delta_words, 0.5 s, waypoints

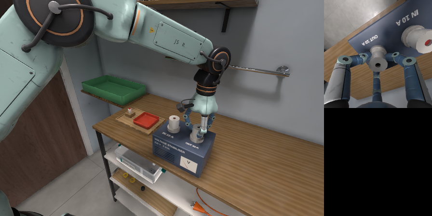R 140 330 419, -1 100 0, 4 0 100, 36, tips 0 -25 145, 19 17 145, -25 9 146. Base. Camera 486, 1 50 87, 100 -2 0

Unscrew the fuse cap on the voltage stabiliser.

R right 2 up 2 ccw 56 close 14t500513495i487483491m522497491 B500500500
